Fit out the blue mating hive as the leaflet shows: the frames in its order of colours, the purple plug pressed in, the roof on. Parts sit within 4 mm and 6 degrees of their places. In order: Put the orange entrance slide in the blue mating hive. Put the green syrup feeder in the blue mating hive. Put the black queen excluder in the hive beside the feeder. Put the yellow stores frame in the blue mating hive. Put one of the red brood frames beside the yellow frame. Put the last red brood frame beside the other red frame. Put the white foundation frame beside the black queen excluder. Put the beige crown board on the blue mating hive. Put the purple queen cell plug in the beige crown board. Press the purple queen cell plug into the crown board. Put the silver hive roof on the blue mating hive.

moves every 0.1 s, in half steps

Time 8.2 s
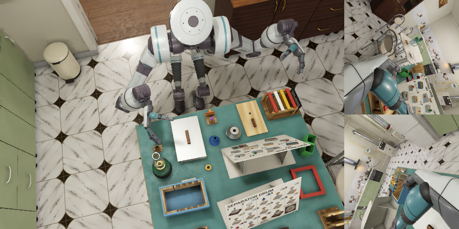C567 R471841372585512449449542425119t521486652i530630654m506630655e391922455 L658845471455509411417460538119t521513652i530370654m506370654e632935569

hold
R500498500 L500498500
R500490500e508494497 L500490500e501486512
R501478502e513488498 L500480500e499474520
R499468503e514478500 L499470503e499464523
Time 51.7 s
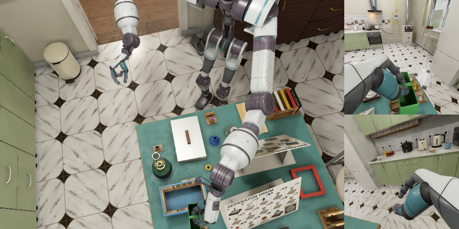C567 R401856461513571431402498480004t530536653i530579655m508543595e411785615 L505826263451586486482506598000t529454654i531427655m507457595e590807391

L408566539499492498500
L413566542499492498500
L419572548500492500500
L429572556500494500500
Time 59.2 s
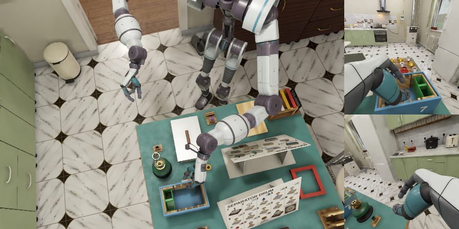C567 R428847425531571437411498455004t530536653i530579655m508543595e402796582 L500863310448582478475510596006t529464654i530419655m507457595e618846409

R562480414500480500500e493512411 L584456571504506509500
R560480418500482500500e496510413 L584454571504506509500
R553480428500486500500e500506422 L584452571503506508500
R543486442500490500500e502506436 L583454572503504508500
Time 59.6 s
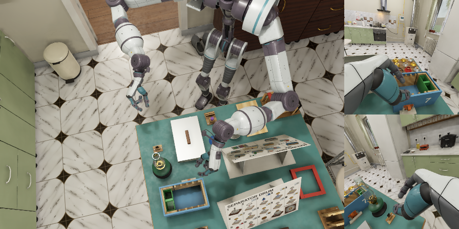C567 R439843410538572441417499445004t530536653i530579655m508543595e401798564 L515855322443579480476507597006t529464654i530419655m507457595e641845414

R530488458498494501500e502504453 L583454572501504509500
R521492474498496501500 L583454572501506509500
R511496488 L584454571503506508500
L584452571503504508500e614444539
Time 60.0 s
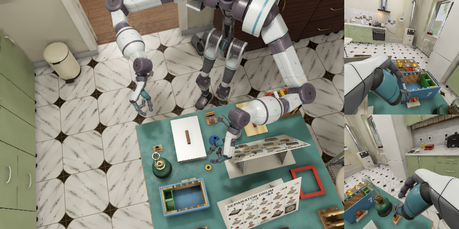C567 R445841402540572443419498441004t530536653i530579655m508543595e401799557 L532846337438576482479506598006t529464654i530419655m507457595e663840421

L582454570503504508500e616432542
L579456567503504508500e612422544
L569462559502504506500e599420542
L558470550502504503500e582422536
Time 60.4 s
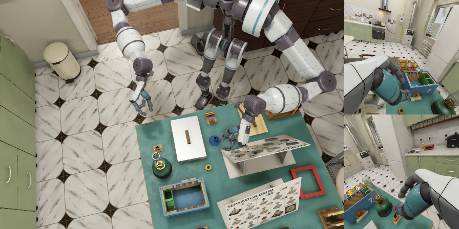C567 R445841402540571443419498441004t530536653i530579655m508543595e402799557 L550836352433572484480503598006t529464654i530419655m507457595e685826429

L539478536e557436524
L526484524501502502500e541452518
R499500498 L512490511
hold
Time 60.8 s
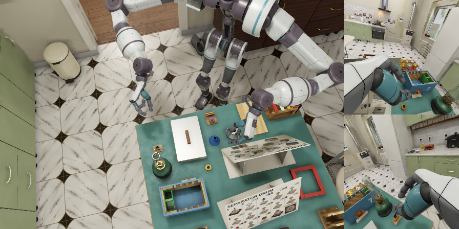C567 R445841402540571443419498441004t530536653i530579655m508543595e401799557 L556832357432572485481503598006t529464654i530419655m507457595e694816433

hold
hold
hold
B500499501
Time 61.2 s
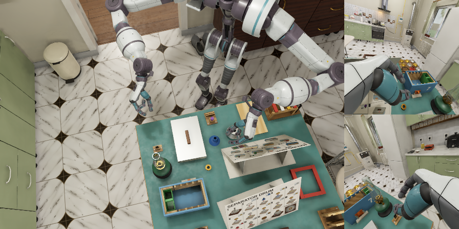C567 R445841401540571443419498441004t530536653i530579655m508543595e401799557 L556832357432572485482502598006t529464654i530419655m507457595e694816433

B500498504
B500495508
B501493513
B501490517
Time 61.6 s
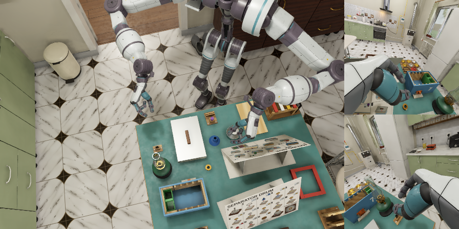C567 R446841400541572444421498439004t530536653i530579655m508543595e400799555 L559832358432572484480502598006t529464654i530419655m507457595e695816437

B501488522
B501485526
B501482531
B502480535
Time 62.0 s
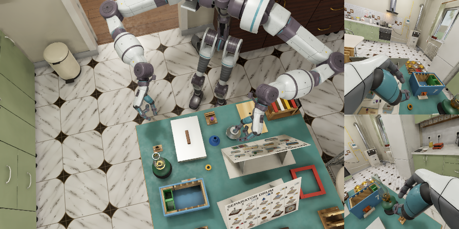C567 R451841395545572447425498434004t530536653i530579655m508543595e394799546 L566832360433572479473502596006t529464654i530419655m507457595e697816449

B502478539
B503476542
B503474546
B503472550
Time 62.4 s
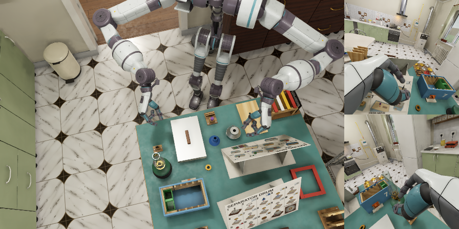C567 R461841385552571453435498424004t530536653i530579655m508543595e385799530 L580832367437572471460502592006t529464654i530419655m507457595e698816469

B503470553
B503468556
B504467559
B504465562
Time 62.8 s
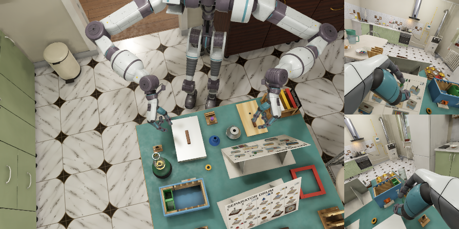C567 R475841377559571462448498415004t530536653i530579655m508543595e377799507 L595832378442572461446502584006t529464654i530419655m507457595e695816497

B504464565
B504462567
B505461569
B505460571
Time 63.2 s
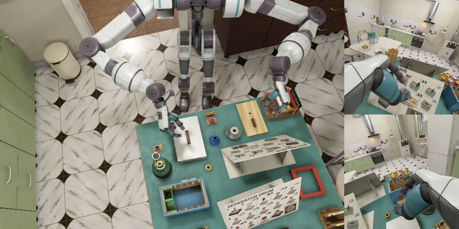C567 R493841369565571474465498406004t530536653i530579655m508543595e372799479 L611832393451572451431502572006t529464654i530419655m507457595e687816528

B505459573
B505458574
B506458575
B506458576
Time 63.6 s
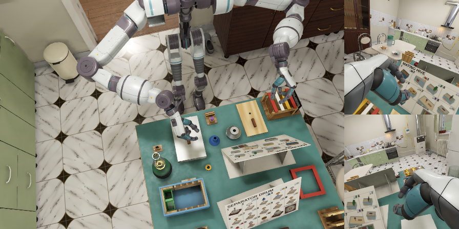C567 R512841365569571486482498402004t530536653i530579655m508543595e373799448 L623832410460572442419502559006t529464654i530419655m507457595e670816560

B506457576
B505457576
B505457576
B505457576
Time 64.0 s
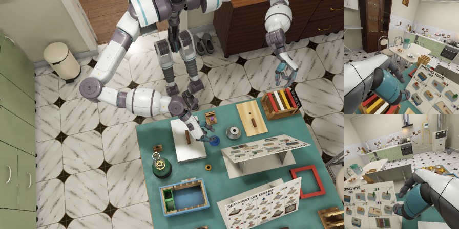C567 R537841365570571503507498400004t530536653i530579655m508543595e380799416 L634832435475572435407502537006t529464654i530419655m507457595e647816590

B506457576
B506458575
B506459573
B505460572
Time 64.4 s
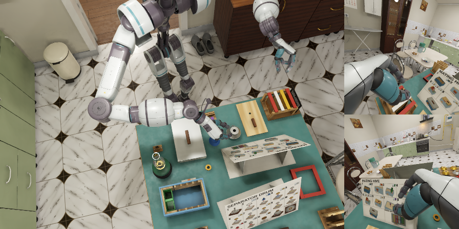C567 R558841369568571518527498404004t530536653i530579655m508543595e395799386 L638832459490572431402502517006t529464654i530419655m507457595e618816613

B505460570
B504461569
B504463566
B504464564
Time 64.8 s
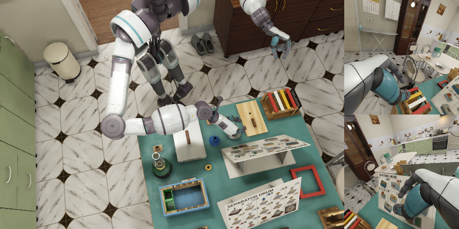C567 R575841378563571530545498411004t530536653i530579655m508543595e413799363 L637832481503572430400502498006t529464654i530419655m507457595e588816628

B504465561
B504467559
B504469556
B503471552
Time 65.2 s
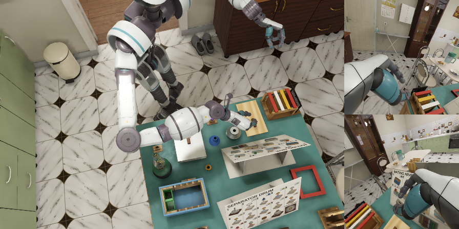C567 R589841387557571540559498419004t530536653i530579655m508543595e432799346 L634832499515572432402502482006t529464654i530419655m507457595e560816637

B503473548
B502475545
B502476541
B502478537
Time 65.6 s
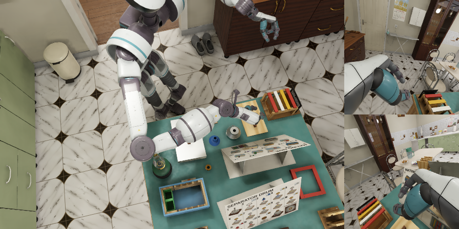C567 R599841396552572547569498427004t530536653i530579655m508543595e448799335 L629832512523572434405502470006t529464654i530419655m507457595e538816640

B502481533
B501484530
B501486525
B501489520
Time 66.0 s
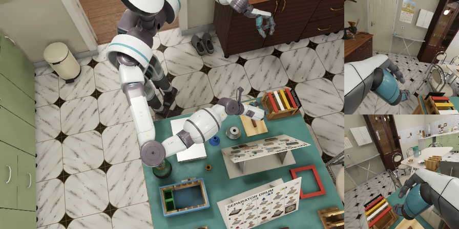C567 R604841402548571551574498433004t530536653i530579655m508543595e460799329 L625832520528572436407502463006t529464654i530419655m507457595e523816640

B501491516
B500494512
B500496507
hold
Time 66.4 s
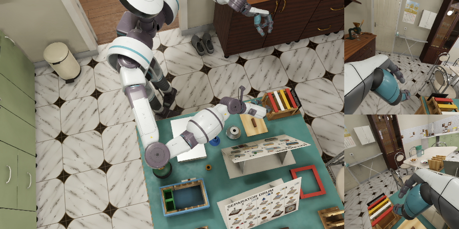C567 R606841405546571552576498435004t530536653i530579655m508543595e465799326 L623832523530572437409502459006t529464654i530419655m507457595e517816640

hold
hold
R511504505498498501500
R524508508498494501500
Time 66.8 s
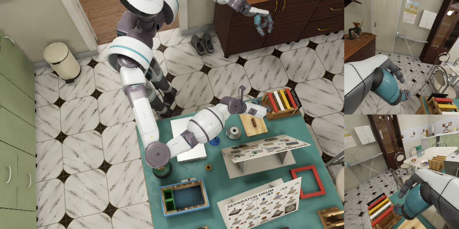C567 R606841405546572552576498436004t530536653i530579655m508543595e465799327 L623832524530572437409502459006t529464654i530419655m507457595e517816640

R542516512497488502500
R558522518493484504500
R576528526489478505500e575488529
R588532530487472506500e590480536
